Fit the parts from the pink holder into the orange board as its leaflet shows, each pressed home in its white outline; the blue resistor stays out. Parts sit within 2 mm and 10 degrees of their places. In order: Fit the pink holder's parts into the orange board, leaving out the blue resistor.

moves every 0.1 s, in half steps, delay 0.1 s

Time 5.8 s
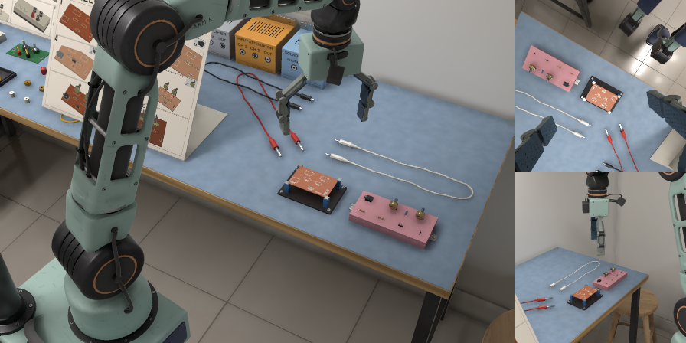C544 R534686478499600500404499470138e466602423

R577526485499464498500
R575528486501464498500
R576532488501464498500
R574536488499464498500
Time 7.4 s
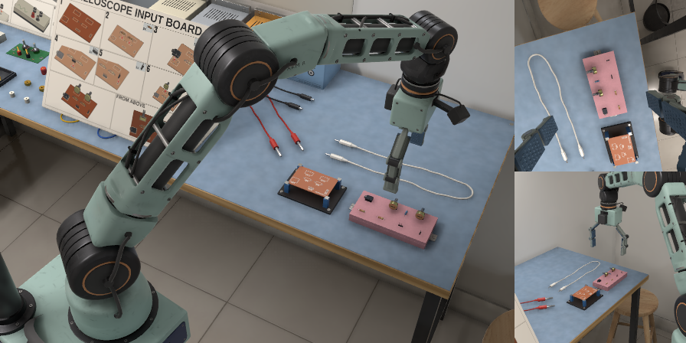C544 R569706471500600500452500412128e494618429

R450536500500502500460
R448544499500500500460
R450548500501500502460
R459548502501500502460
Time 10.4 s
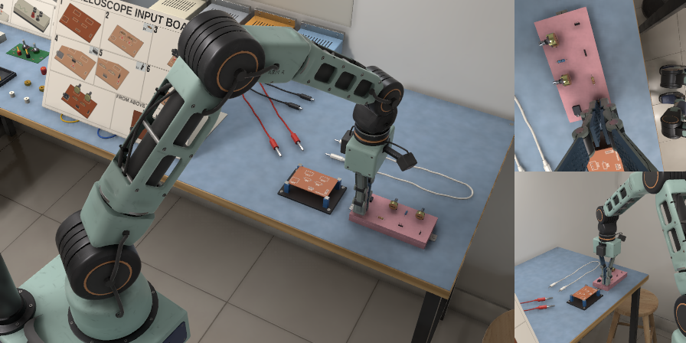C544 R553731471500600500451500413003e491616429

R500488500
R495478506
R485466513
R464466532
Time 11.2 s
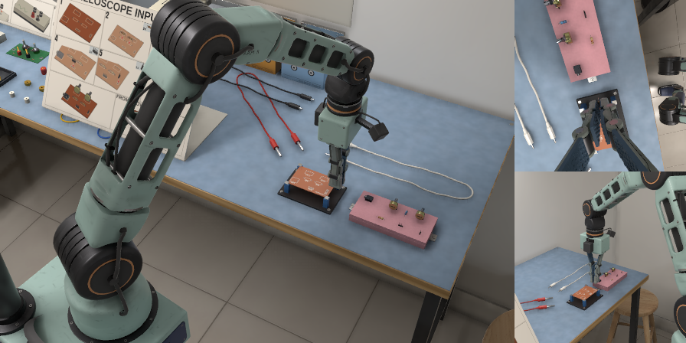C544 R538723484501600500451500413003e481611432

R464514532501500502500
R482514518
R492512509
hold
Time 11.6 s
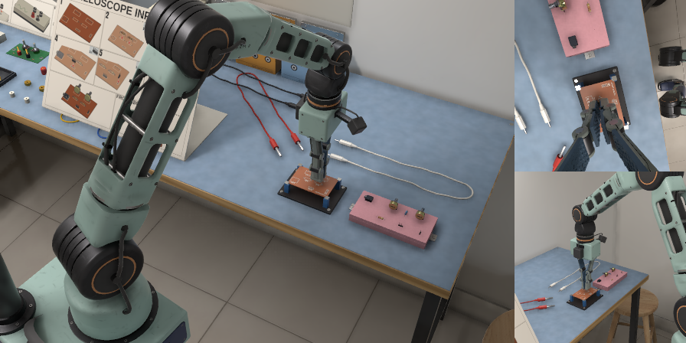C544 R533726489500600500451500413003e480611434

R500504500
hold
hold
hold
R499500496
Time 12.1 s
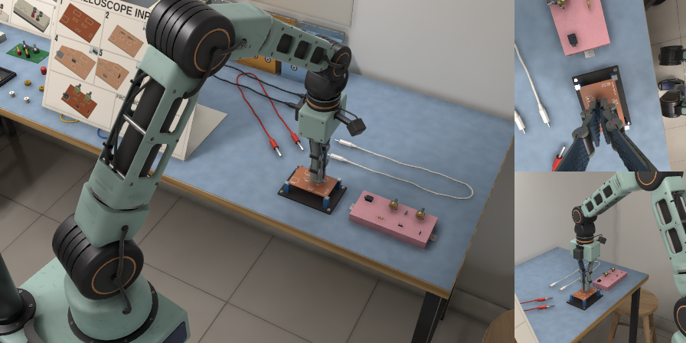C544 R533726489500600500451500413003e481612434

R499502496
R499506496
R499508498
R500506500
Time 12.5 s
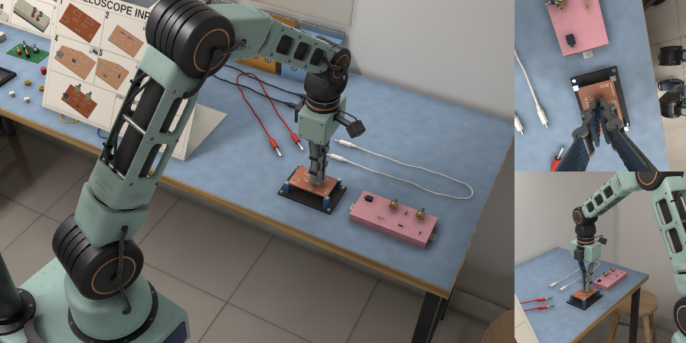C544 R532727488500600500451500413003e481611434

R500506500
hold
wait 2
R500502500
R500504500
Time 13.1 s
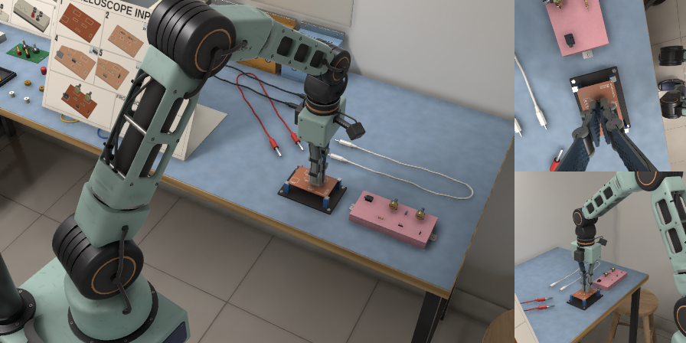C544 R532728488500600500451500413003e481612434

R500504500
R500506500
hold
hold
R500504500
R500502500
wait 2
R500502500500502500510
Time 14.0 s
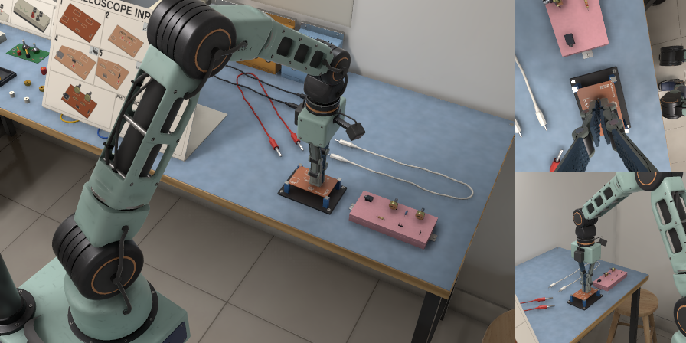C544 R532728488500600500451500413003e481612434

R500502500500502500504
R500500500
R500496500
R500490500
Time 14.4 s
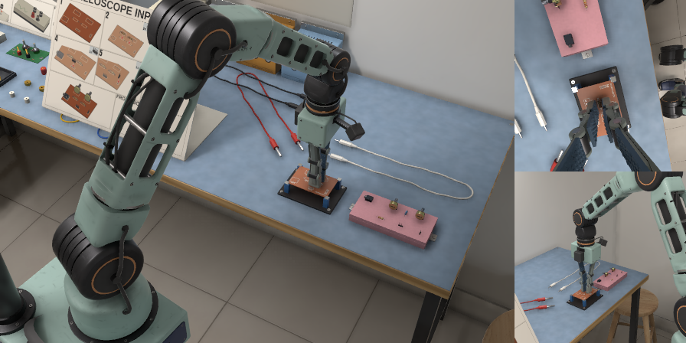C544 R532728488500600500450500413010e481612434

R500484500
R505480496
R515474489
R534476473
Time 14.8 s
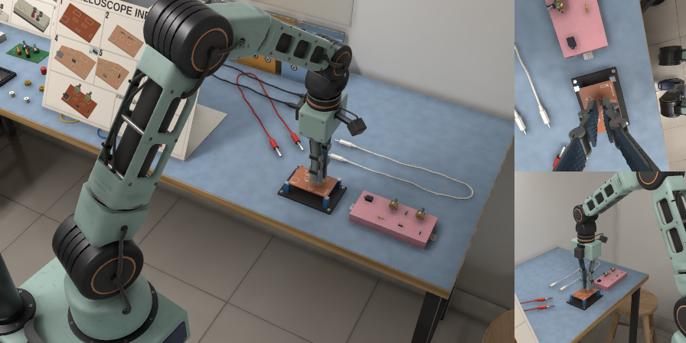C544 R533725488500600500450500413010e480611433

R554484459
R566494449
R572498443
R571500443
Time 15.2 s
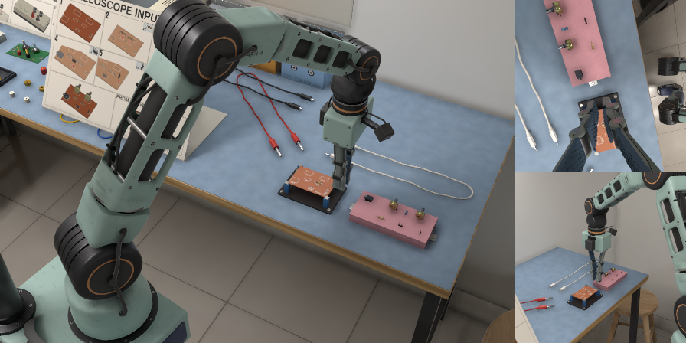C544 R545721479500600500450500413010e483611430

R569504446
R561506454
R542512466
R525514480
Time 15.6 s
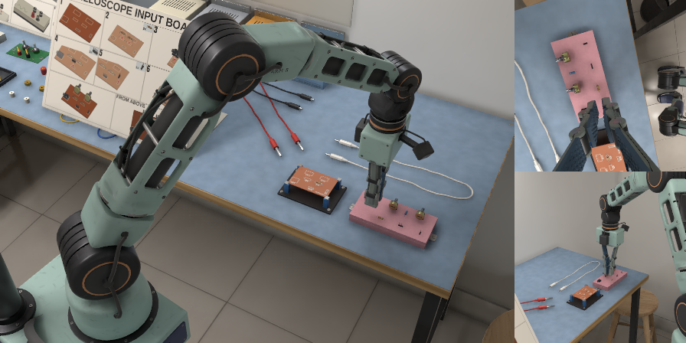C544 R560722468500600500450500413010e491615427

R514514490
R503510497
R500506500
hold
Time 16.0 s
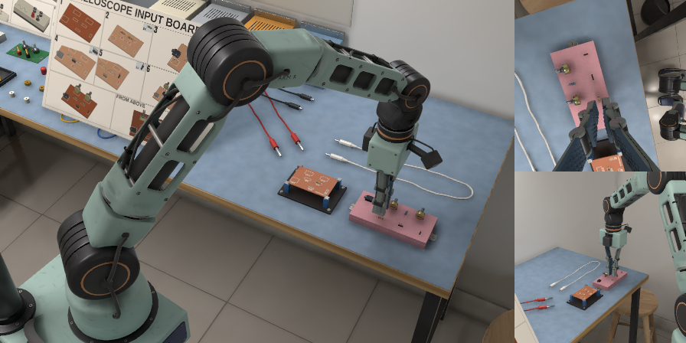C544 R562725466500600500450500413010e494617426

hold
hold
R501508502
R501518502
R501522502
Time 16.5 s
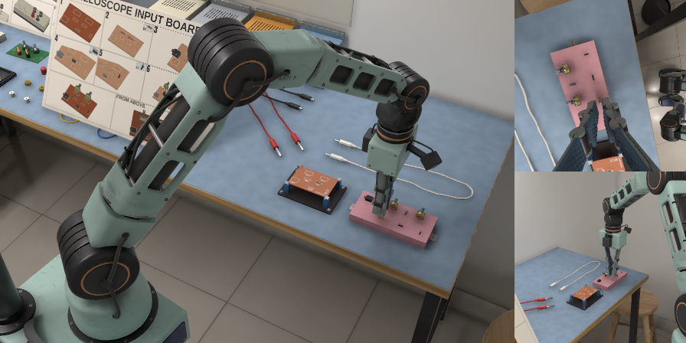C544 R562726466500600500450500413010e494617427

R500520500
R500516500
R500512500500498500500
R500506500
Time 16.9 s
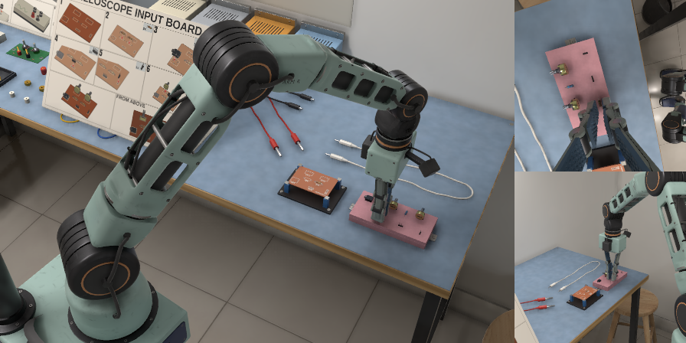C544 R562730466500600500450500413010e495618427

R500504500
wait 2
R500500500
hold
R500500500500500500490
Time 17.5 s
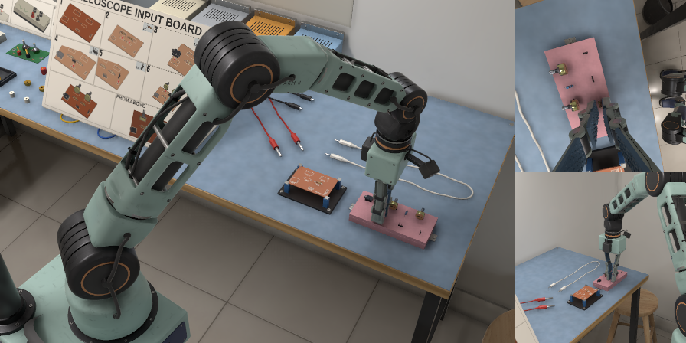C544 R562731466500600500451500413010e496619427

hold
hold
hold
hold
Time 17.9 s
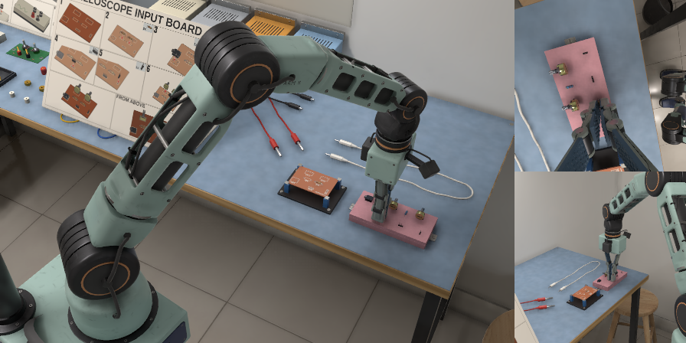C544 R562731466500600500451500413003e496619427

hold
hold
R500498500
R500494500
R500488500
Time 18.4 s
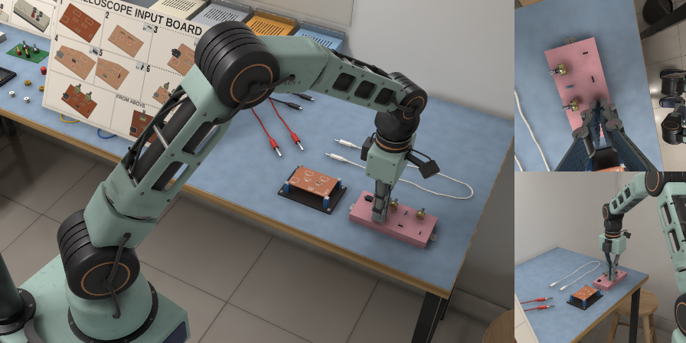C544 R562731466500600500451500413003e496619427

R498482501
R493474504
R483466513
R459468531
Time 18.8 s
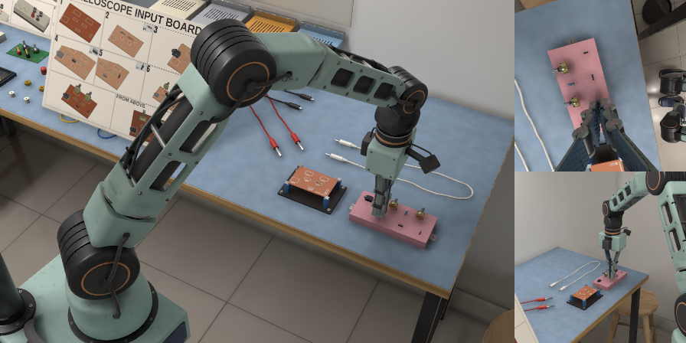C544 R562727467500600500451500413003e494617427

R435478549
R423488557
R420496560
R420500560
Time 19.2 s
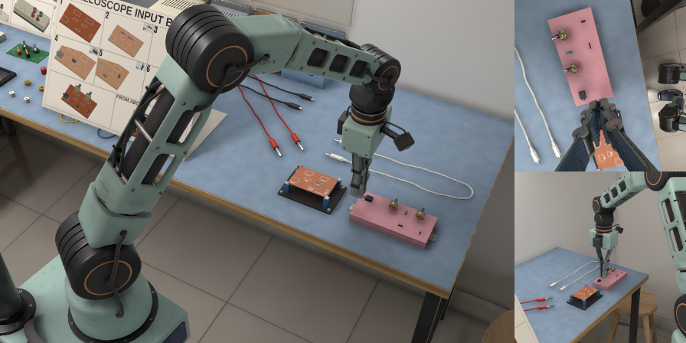C544 R547722477501600500451500413003e484612429

R422502559
R432504550
R445508540
R464512526
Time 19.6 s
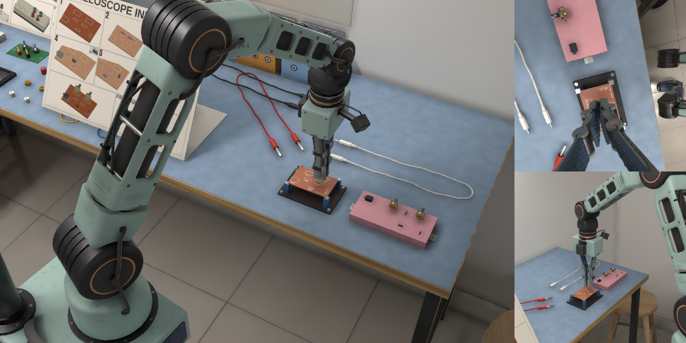C544 R532722488501600499451500413003e479610432

R479514515
R492514507
R499510502
hold
